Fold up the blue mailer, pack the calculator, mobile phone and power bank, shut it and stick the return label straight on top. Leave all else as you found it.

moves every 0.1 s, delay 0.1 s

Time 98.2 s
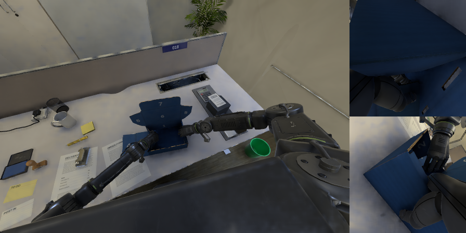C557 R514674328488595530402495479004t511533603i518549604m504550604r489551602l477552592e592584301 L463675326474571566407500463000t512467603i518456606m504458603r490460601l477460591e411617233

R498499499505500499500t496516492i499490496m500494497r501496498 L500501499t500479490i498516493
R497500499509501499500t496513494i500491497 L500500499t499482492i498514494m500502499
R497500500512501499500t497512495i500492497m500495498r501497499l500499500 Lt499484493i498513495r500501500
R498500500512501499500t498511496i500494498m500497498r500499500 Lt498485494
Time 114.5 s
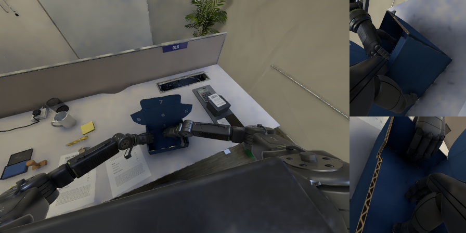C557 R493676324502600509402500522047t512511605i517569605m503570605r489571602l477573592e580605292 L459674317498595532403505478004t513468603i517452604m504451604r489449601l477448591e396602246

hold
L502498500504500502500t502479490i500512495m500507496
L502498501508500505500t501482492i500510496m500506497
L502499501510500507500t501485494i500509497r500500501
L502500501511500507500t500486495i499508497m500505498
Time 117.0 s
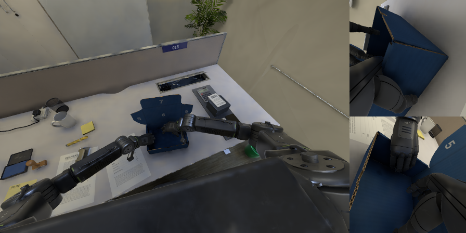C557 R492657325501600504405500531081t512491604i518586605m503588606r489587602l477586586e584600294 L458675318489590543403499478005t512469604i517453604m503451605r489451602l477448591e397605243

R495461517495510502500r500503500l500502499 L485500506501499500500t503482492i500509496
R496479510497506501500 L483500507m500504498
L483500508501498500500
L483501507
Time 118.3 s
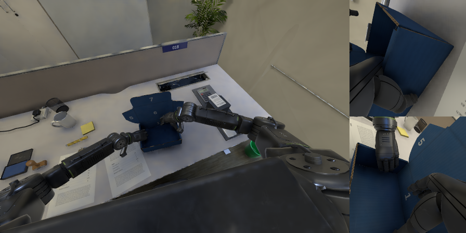C557 R491648329500600500408500540081t512490603i518588605m503590605r489590602l477588585e583598297 L448675323488589543403499475005t513469603i517452604m504451604r490452602l477448591e394600246

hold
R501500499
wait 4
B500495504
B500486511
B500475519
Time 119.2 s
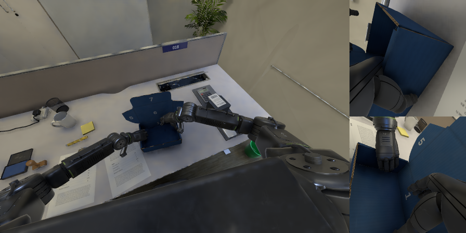C557 R492648329500600500408500540081t512490603i518588605m503590605r489590602l477588585e585598298 L448675324488589544403500475005t512469603i517452604m504451604r490451602l477448591e396600245

B500465525
B500456531
B501449537
B502443542
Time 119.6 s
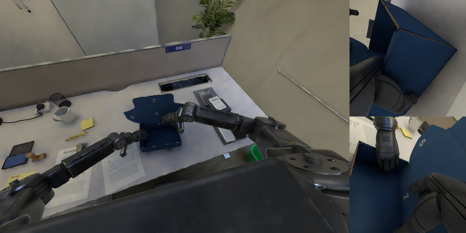C557 R492648329500600500408500540081t512490603i518588605m503590605r489590602l477588585e586598299 L448675324488589544403499475005t512470604i517453604m504452604r490451602l477448591e397600245

B502439546
B502435548
B502433549
R502499499 B502434549
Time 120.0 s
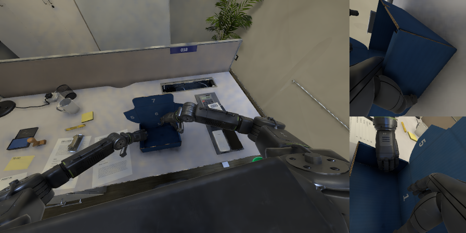C557 R491648329500600500408500540081t512490603i518588605m503590605r489590602l477588585e586598299 L448675324488589544403500475005t512470604i517453604m504452604r490451602l477448591e397600245

B502436548
B502439546
B501443542
R499500499 B501450537
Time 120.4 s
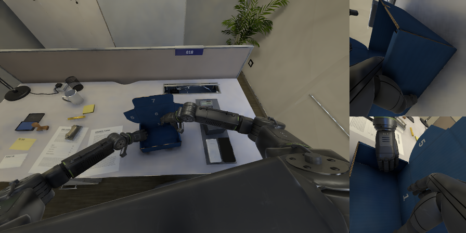C557 R491647329500600500408500540081t512490603i518588605m503590605r489590602l477588585e585598298 L447675323488589544403499475005t512470604i517453604m504452604r490451602l477448591e396600245

B500457532
B500466525
B500475518
B500486511
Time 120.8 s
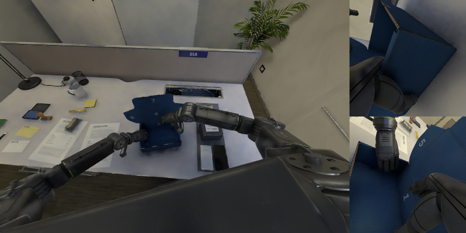C557 R491648329500600500408500540081t512490603i518588605m503590605r489590602l477588585e583598297 L447675323488589543403499475005t512470604i517453604m504452604r490451602l477448591e394600245

hold
hold
hold
L500500499
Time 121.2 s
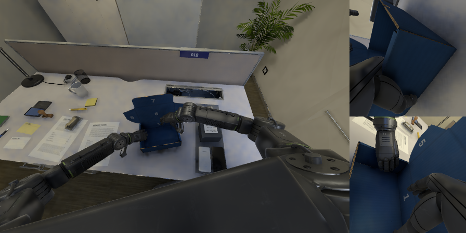C557 R491648329500600500408500540081t512490603i518588605m503590605r489590602l477588585e584598296 L448675323488589544403499475005t512470604i517453604m504452604r490451602l477448591e394600245

hold
hold
hold
hold
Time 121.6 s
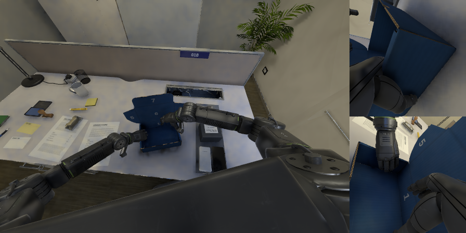C557 R491648329500600500408500540081t512490603i518588605m503590605r489590602l477588585e583598296 L447675323488589543403499475005t512470604i517453604m504452604r490451602l477448591e394600245

L500499499500500500500
Rt500496499i500507498m501502499r500501499
Rt500489494i500515492m501509495r500506497l499502499
Rt499484490i500518488m500514491r500510495l499507495
Rt499484489i500517488m500515490r500517489l498512490
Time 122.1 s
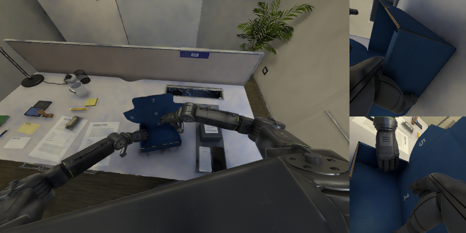C557 R491648329500600500408500540081t512483600i518597601m504594603r489593601l476589585e583598296 L447675323488589543403499475005t512470604i517453604m504452604r490451602l477448591e394600245

Rt499489490i500510491m500510492r501513491l499513488
Rt500494494m500509493
Rr500506495
Rt502499499l499504495
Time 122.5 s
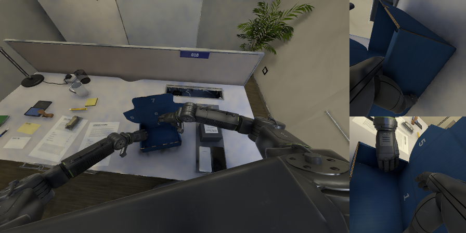C557 R491648329500600500408500540081t511469589i518609590m503609593r490608591l475602573e584598296 L447675323488589543403499475005t512470604i517453604m504452604r490451602l477448591e394600245

Rm500501499e498504497
Re495515488
Re490527477
Re484535469
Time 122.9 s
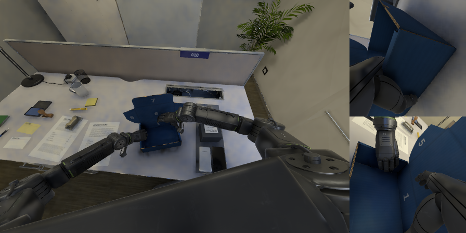C557 R491648329500600500408500540081t513469589i518610590m503611591r489611588l474605570e582602293 L447675323488589543403499475005t512470604i517453604m504452604r490451602l477448591e394600245

Re479538464
Re474538462
R501500499e468536460
R501500499e466531463
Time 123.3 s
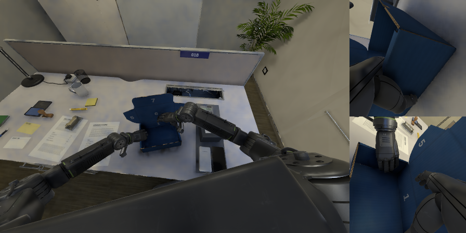C557 R491647329500600500408500540081t513469589i518610590m503611591r489611588l474605570e575614281 L447675323488589543403499475005t512470604i517453604m504452604r490451602l477448591e394600245

Re475520474
hold
hold
hold
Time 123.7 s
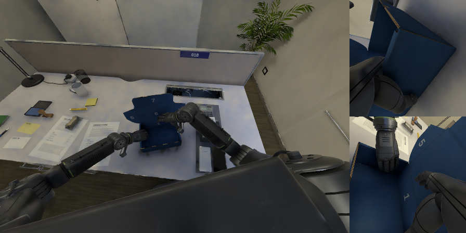C557 R491648329500600500408500540081t513469589i518610590m503611591r489611588l474605570e569619275 L448675323488589543403499475005t512470604i517453604m504452604r490451602l477448591e394600246

hold
R523500499500498500500t500502502i500498502m500497502r500496503l501497503e527490504 L501498499t502486495i500507498m500503499r500503499
R546501498500495500500t500504504i500495504m500495504r500494505l501496505e548482501 L501496499t501495499i500502500m500501500r500501500
R565502499500493500500m500495504l501496505 Lt500501500i500499500m500499500r500499500l500499500
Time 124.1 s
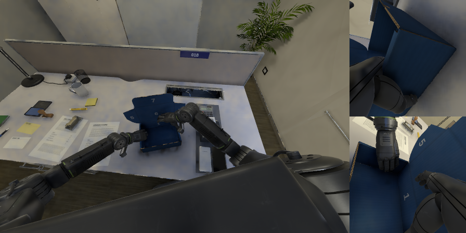C557 R495648329500600500408500539081t513470590i518609590m503609592r489609589l475603572e576617275 L448675323488589543403499475005t512470604i517453605m504451604r490451602l477448591e394600245

R571501499500493500500t499503503i500496503m500495504r500496503 L502494499t500501500m500499500l500498500
R571501503500492500500t500502502i500497503 L501486499t500501499i500498499m500498499r500498500l500497500
R569500509500492500500t500502502i500498502 L500475499t500502500i500497500m500497500r500497500l500497500
R565500520500492500500t500501500i500501499 L499467499t500505500i500494500m500494500r500493500l500494500
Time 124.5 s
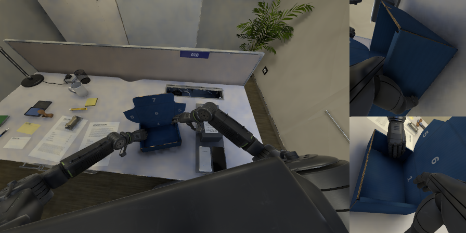C557 R517648329500600500405500531081t513474594i518604595m503604596r489604593l475600576e594607272 L447672323488589543403499475010t512473604i517451604m504450604r490449602l477446591e392599245

R561500530500493500500t500505502i500497501m500498501 L500463500t500511500i500488501m500489501r500492500l500490500
R555501541500493499500t499500500i500499500m499500500 L500463500500498499500m500490501r500491500
R550502548500493499500t500505503i500497503m500499501 L500462499501496497500r500493500
R547503552500493500500t500509505i500495503m500497501 L498463498501491493500t501503500i500497500
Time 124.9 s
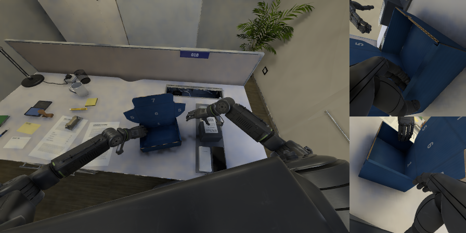C557 R537649340500600500403500522081t513476595i518602595m503603597r489604593l475600576e600600276 L447660323488589543404500474030t512482604i517440605m504439605r490440602l477437591e388595243

R544505552500492500500t500512506i500493504e486489537 L495463496501487489500t501501501
R541513549500492500500t500496498i500502499m500502499e482487540 L491465492501484486500
R536525543501492499500m500503499e476488541 L487467488502482484500
R525541529501493499500 L483471484502481484500
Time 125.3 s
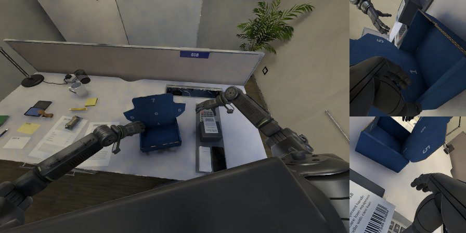C557 R552652357499600499401499514081t513482599i518599598m503602597r489604593l475600576e594597288 L446648322492590543409511460033t513484605i517438605m504438605r490437602l477436591e384593236

R513552515501493499500 L479475482502481484500
R504542504 L477478479502481484500
R500525500 L475480478502481484500
L475481477502481484500
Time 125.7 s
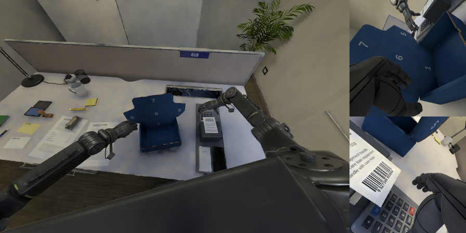C557 R557666363499600500400499507081t513475595i518603596m503603597r489604593l475600576e585598295 L439640316499590544423528442033t513484605i517438605m504438605r490437602l477436591e381589222

R499503498 L475481477502481484500
L475482477502481484500
L476482477502481484500
L475482477502481485500
